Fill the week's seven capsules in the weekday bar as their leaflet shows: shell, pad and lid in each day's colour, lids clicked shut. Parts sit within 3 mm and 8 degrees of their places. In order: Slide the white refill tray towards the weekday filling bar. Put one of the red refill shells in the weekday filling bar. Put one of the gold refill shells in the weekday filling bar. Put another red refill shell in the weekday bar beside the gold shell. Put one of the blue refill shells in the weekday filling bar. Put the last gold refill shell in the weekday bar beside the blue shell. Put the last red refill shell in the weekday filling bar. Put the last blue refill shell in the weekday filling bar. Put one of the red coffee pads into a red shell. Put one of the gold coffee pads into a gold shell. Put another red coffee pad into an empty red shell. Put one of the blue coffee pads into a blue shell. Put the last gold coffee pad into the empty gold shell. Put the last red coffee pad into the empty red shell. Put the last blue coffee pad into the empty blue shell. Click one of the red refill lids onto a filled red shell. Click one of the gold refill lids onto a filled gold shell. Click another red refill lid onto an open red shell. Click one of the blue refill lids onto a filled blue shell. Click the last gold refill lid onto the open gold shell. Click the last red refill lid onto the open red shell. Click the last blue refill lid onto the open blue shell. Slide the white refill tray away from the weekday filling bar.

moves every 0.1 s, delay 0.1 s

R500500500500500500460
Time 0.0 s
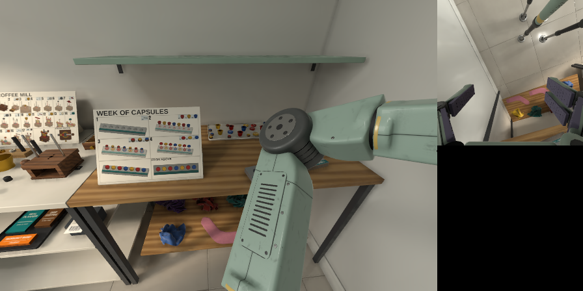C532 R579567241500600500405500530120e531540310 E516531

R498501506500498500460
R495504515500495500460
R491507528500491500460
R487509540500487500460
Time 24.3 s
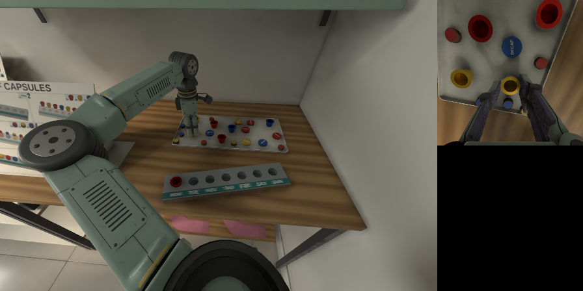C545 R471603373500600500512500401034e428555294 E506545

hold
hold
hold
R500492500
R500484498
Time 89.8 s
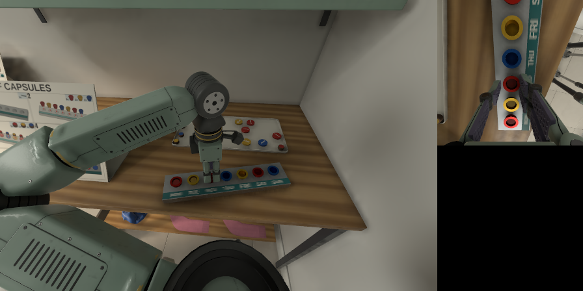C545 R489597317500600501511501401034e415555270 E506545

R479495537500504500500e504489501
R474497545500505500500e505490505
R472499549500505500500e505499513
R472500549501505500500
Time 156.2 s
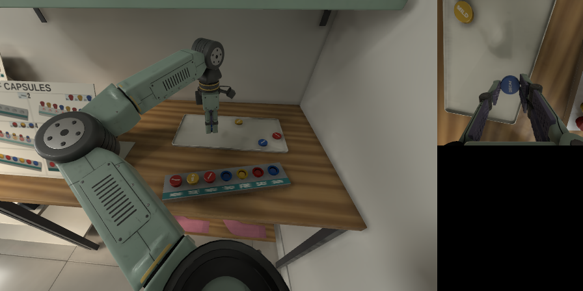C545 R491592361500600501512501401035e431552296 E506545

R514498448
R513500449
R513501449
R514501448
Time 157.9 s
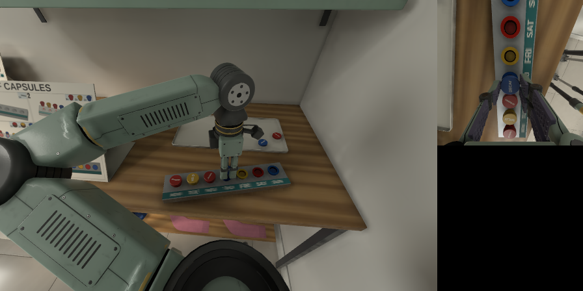C545 R502596316500600500512500401035e421550280 E506545

R501511500
R501508500
R500507500
R500506500
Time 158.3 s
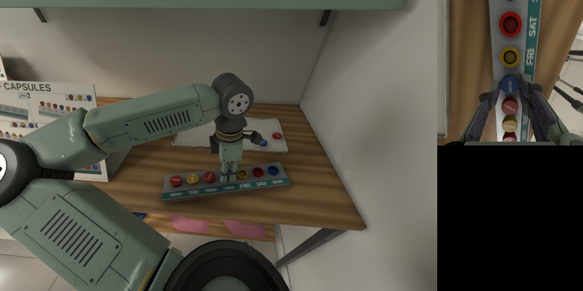C545 R503600316500600500512500401035e420552280 E506545

R500506500
R500509500
R500512500
R500513500
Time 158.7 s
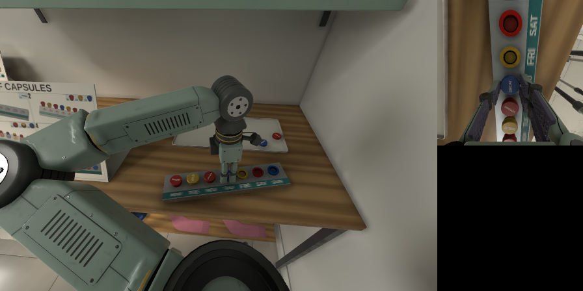C545 R503601316501600501512501401035e420552280 E506545

R500514500
R500515500
R500513500
R500509500
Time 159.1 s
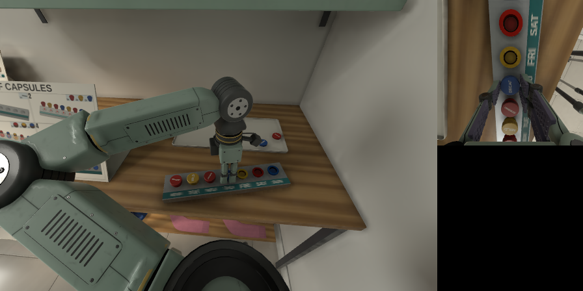C545 R503601316500600501512501401035e420552281 E506545

R500505500
R500501500
R500498500
R500497500
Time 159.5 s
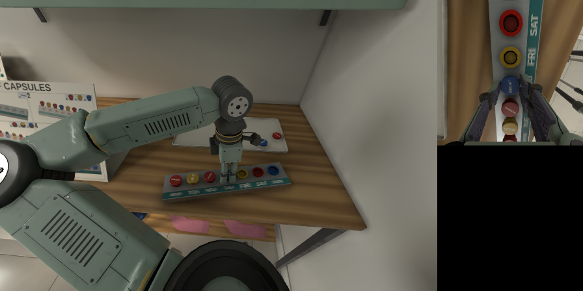C545 R503600316500600500512500401035e420552280 E506545

R499496500
hold
hold
hold
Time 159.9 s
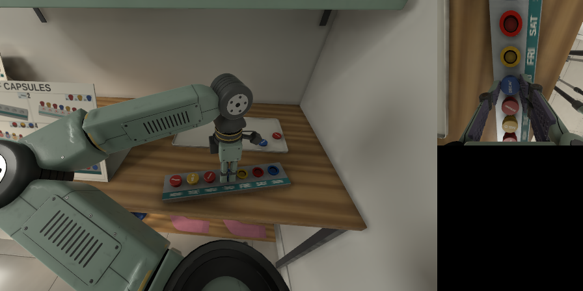C545 R502600316501600500512500401035e420552280 E506545

R500501500
R501502500500500501512
R501502500
R500501500
hold
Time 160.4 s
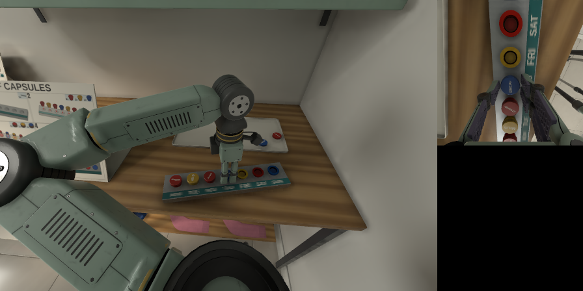C545 R503600316500600500512500401047e420551280 E506545

R500499500
R500493501
R501486505500499500500
R504483519500495499500
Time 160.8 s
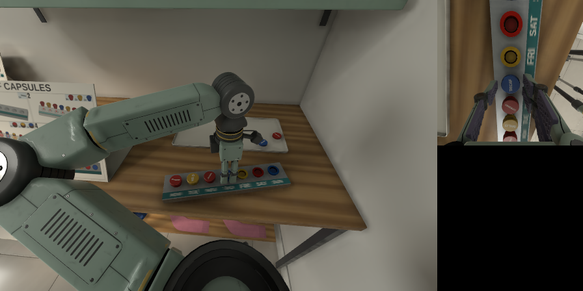C545 R503597317500600500513500401047e421550281 E506545

R508486534500492500500
R511492547500489500500
R512497552500487500500
R512499556501486500500
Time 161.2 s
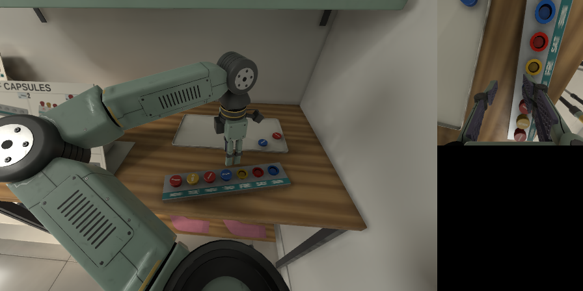C545 R507593335500600499528499404047e429546291 E506545

R512500556501486500500
R513500557501486500500
R512501555501486500500
R513500557502486500500
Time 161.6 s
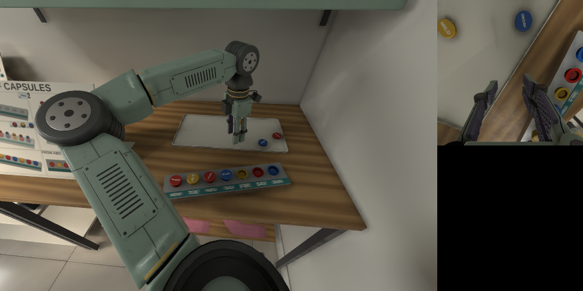C545 R512593358500600499546499411047e442544303 E506545

R512500557502486500500
R513501557501486500500
R512504555501486500500
R511508550502487500500
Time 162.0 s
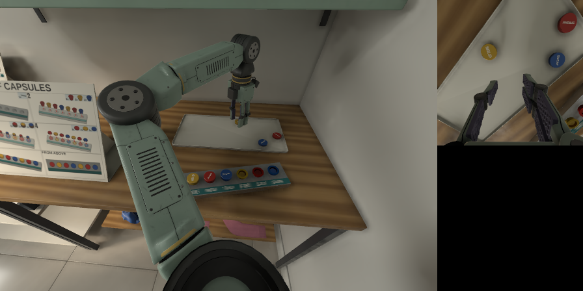C545 R518593381500600499564499423047e458546316 E506545

R509512541502490500500
R506514528502493500500
R504514516
R501509506501499501500
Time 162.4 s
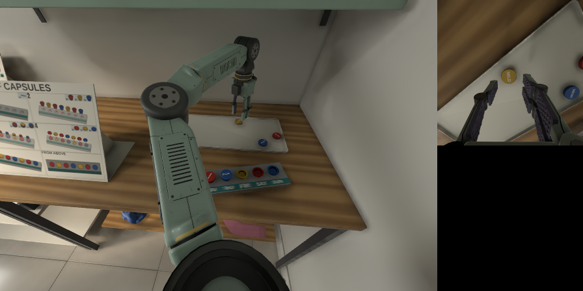C545 R521599394500600500572500430047e468550322 E506545

hold
hold
hold
R500505499
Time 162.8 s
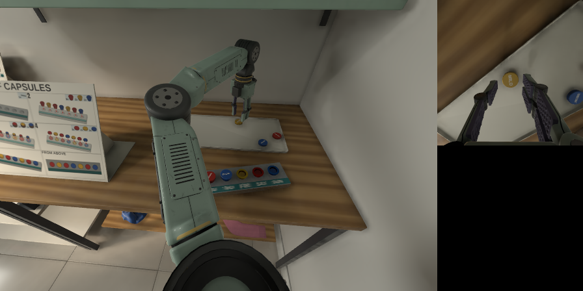C545 R521599394500600500572500430047e469551322 E506545

R500510499
R500513500
R500513500
R500510499
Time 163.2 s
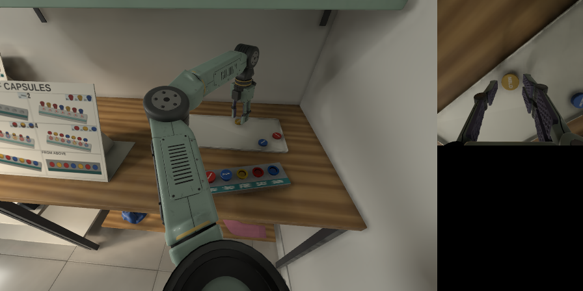C545 R521604394500600500572500430047e467553322 E506545

R500507500
R500505500
hold
hold
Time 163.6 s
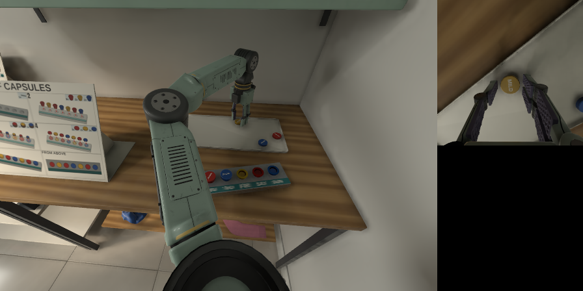C545 R521606394500600500572500430047e467554322 E506545

hold
R500500500500500500460
R500500500500500500460
R500500500500500500460
R501500500500500500460
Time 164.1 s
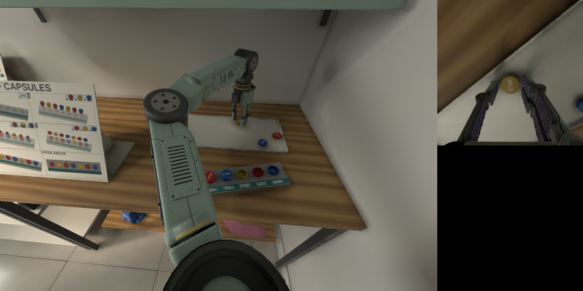C545 R521606394500600500572500430040e467554322 E506545

hold
R500500500
hold
hold
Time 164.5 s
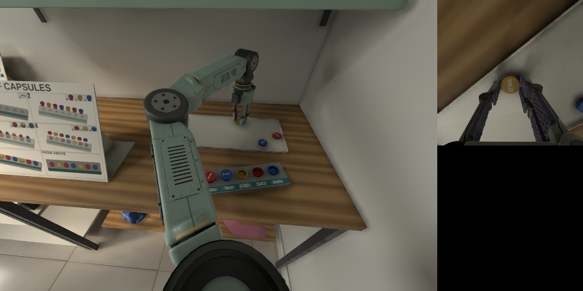C545 R521606394500600500572500430035e467554322 E506545

hold
hold
R500491499
R500481497
R500470488500503500500
